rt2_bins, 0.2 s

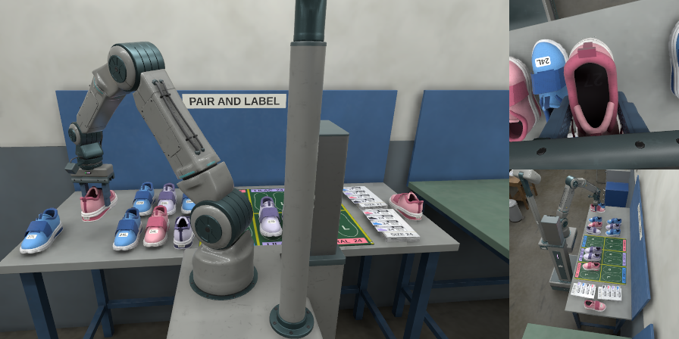R 456 -310 141, 0 0 -100, 99 -11 0, 51. Base. Camera 49 647 585, -9 -94 -34, -100 9 1

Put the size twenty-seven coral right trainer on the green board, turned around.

0 103 109 128 128 128 69 166 128 128 128
